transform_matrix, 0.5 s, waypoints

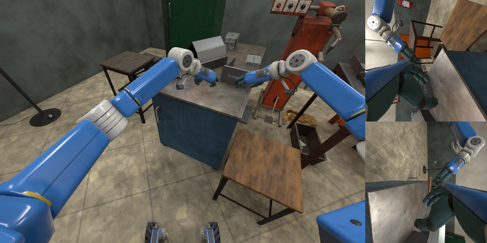R 720 -301 863, 64 -5 -77, 9 100 0, 47, tips 15 16 124, 21 78 125, 4 77 125. L 737 -109 864, 64 -6 -76, 9 100 0, 47, tips 15 -16 124, 21 -78 126, 5 -77 125. Base. Head 0 46. Camera 135 -3 1223, 70 0 -72, 0 -100 0
right matrix: -0.763 0.088 0.640 0.720 0.069 0.996 -0.054 -0.301 -0.643 0.003 -0.766 0.863; gripper: 0.047; thumb: 0.015 0.016 0.124; index: 0.021 0.078 0.125; middle: 0.004 0.077 0.125
left matrix: -0.761 0.090 0.643 0.737 0.070 0.996 -0.057 -0.109 -0.646 0.001 -0.764 0.864; gripper: 0.047; thumb: 0.015 -0.016 0.124; index: 0.021 -0.078 0.126; middle: 0.005 -0.077 0.125
base: 0.000 0.000 0.000
head: 0.000 0.799

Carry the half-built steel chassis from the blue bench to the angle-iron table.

right matrix: -0.767 0.084 0.636 0.720 0.067 0.996 -0.052 -0.300 -0.638 0.003 -0.770 0.863; thumb: 0.015 0.015 0.124; middle: 0.004 0.078 0.125
left matrix: -0.768 0.080 0.636 0.737 0.065 0.997 -0.047 -0.108 -0.638 0.005 -0.770 0.864; thumb: 0.016 -0.016 0.124; index: 0.021 -0.078 0.125; middle: 0.005 -0.078 0.125
base: 0.074 0.096 0.000
